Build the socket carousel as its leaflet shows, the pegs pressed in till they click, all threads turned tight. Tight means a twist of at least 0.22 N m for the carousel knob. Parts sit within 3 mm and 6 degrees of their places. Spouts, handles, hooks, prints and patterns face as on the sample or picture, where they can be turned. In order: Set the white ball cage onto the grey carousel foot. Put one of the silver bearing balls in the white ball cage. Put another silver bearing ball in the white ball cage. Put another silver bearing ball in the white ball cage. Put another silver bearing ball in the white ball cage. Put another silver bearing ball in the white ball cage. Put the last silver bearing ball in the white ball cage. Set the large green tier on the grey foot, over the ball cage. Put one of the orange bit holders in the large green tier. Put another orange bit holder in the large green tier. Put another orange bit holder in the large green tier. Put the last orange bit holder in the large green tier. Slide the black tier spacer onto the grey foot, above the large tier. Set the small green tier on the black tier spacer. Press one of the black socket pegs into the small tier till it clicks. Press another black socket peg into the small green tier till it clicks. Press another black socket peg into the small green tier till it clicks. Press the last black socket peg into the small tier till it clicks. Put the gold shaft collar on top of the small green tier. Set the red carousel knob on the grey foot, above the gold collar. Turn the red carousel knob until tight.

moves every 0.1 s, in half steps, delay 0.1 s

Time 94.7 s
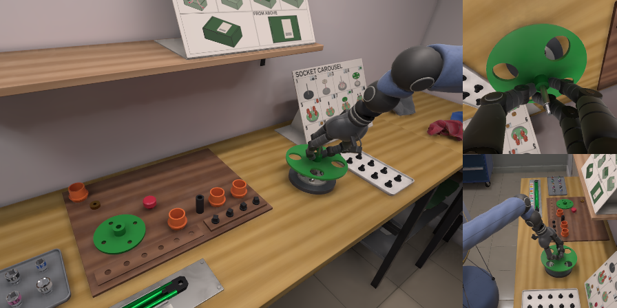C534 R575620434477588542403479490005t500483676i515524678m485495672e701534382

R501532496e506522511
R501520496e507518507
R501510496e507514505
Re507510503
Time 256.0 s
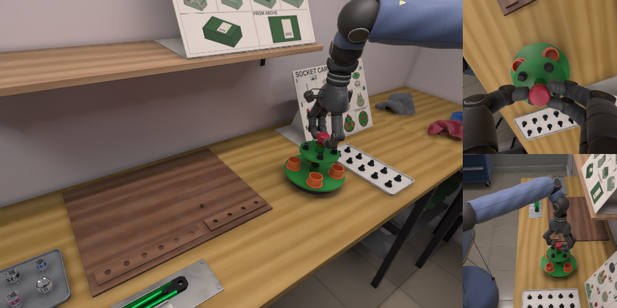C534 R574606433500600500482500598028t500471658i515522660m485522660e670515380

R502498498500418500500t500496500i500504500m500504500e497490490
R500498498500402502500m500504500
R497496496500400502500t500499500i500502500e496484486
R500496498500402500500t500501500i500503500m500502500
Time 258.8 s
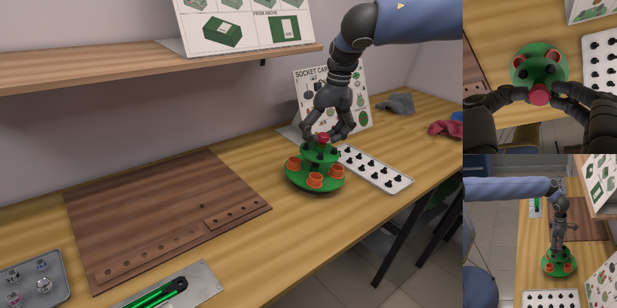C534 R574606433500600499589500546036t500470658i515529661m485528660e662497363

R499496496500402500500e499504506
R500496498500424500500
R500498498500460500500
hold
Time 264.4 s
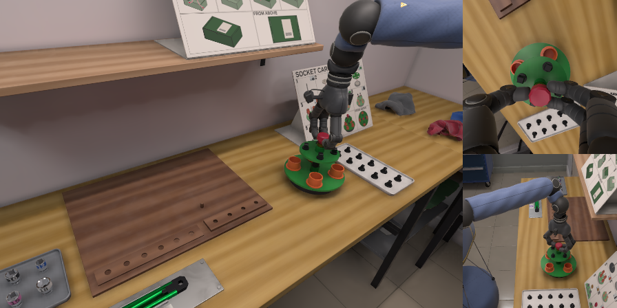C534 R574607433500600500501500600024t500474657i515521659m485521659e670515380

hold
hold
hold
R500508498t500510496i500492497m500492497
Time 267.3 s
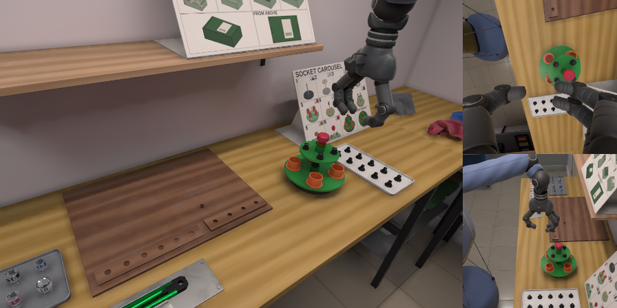C534 R584577413501600500465501594046t500465659i515533660m485533660e677492353

hold
hold
hold
hold
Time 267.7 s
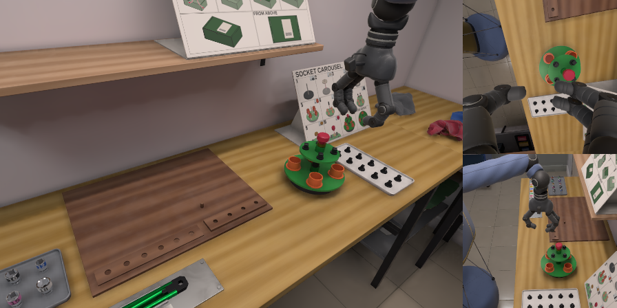C534 R584577413501600500465501594046t500465659i515533660m485533660e677492353

done
